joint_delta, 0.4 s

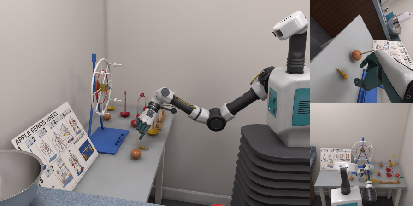R joints 44 12 82 49 -89 -77, 638 -205 77, 38 3 -92, 19 98 11, 21, tips 15 22 124, 15 72 125, 6 44 75, -10 40 66, -21 39 59. Torso joints 258. Base. Camera 604 1148 738, -2 -94 -34, -100 0 4

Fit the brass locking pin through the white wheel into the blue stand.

R632473270424440609499t500500500i499500500m500500500r500500500l500500500 B500500500
